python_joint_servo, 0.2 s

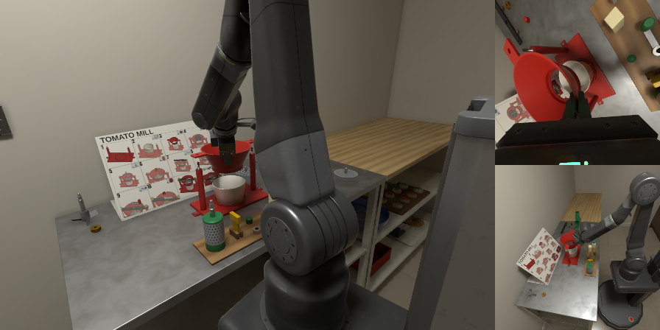R joints 12 20 112 -29 26 141, 472 -197 191, 35 -30 -89, -68 57 -46, 4. Torso joints 483. Base. Camera -125 323 475, 65 -67 -36, -73 -69 -4
arm.servo_j([0.214, 0.345, 1.961, -0.507, 0.461, 2.470])
arm.gripper.move(0.004)
torso.move(0.483)
base.move(0.000, 0.000, 0.000)

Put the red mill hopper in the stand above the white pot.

arm.servo_j([0.215, 0.359, 1.978, -0.544, 0.431, 2.511])
arm.gripper.move(0.000)
